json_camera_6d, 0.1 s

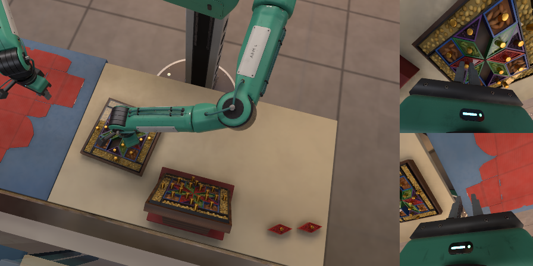R -566 -141 1066, -5 34 94, -90 -41 10, 24. L -260 28 1129, -5 34 94, -44 -85 28, 11. Base. Camera 1139, 5 -33 -94
{"right": {"position": [-0.566, -0.141, 1.066], "rotation": [-0.423, 0.846, -0.324, -0.905, -0.414, 0.100], "gripper": 0.024}, "left": {"position": [-0.260, 0.028, 1.129], "rotation": [-0.897, 0.396, -0.195, -0.438, -0.853, 0.283], "gripper": 0.011}, "base": [0.000, 0.000, 0.000]}

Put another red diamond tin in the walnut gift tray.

{"right": {"position": [-0.566, -0.140, 1.066], "rotation": [-0.423, 0.846, -0.324, -0.905, -0.414, 0.100], "gripper": 0.024}, "left": {"position": [-0.260, 0.029, 1.129], "rotation": [-0.894, 0.402, -0.196, -0.444, -0.851, 0.282], "gripper": 0.024}, "base": [0.000, 0.000, 0.000]}
